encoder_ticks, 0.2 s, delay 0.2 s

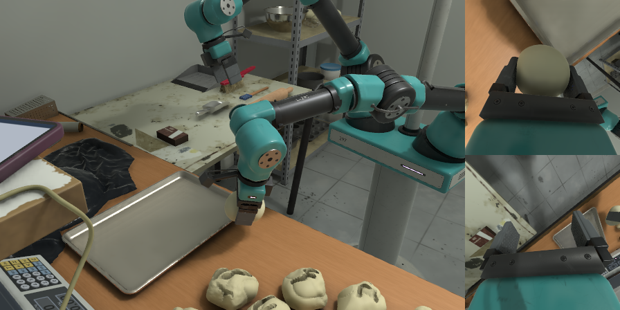R joints -5 32 77 0 84 20, 631 -266 1103, -23 31 -92, 26 93 25, 94. L joints -13 73 29 -3 79 -23, 843 59 925, -1 -29 -96, -60 -77 23, 75. Camera 1329 621 1483, -55 -68 -49, -78 63 0
1994,2418,2919,2044,3006,2279,94,1895,2883,2382,2011,2943,1791,75

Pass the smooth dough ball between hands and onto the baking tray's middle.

2021,2520,2758,2206,3128,2359,94,1912,2906,2280,2198,3024,1841,74
